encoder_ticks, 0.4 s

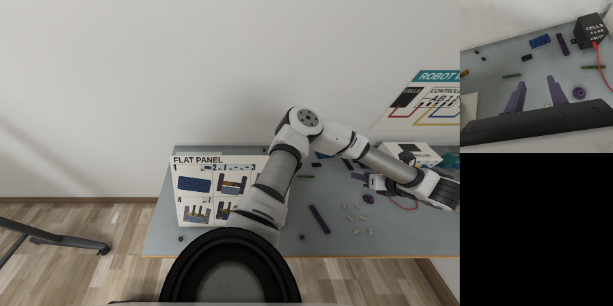R joints 22 97 103 96 121 98 -120, 581 -493 168, 68 1 -73, 1 -100 -1, 42. Torso joints 677. Base. Camera 247 0 685, 65 0 -76, 0 -100 0
2303,3155,3224,3144,3429,3162,686,42,677,0,0,2048

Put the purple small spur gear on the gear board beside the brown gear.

2474,3073,3261,2902,3462,3111,714,42,677,0,0,2048
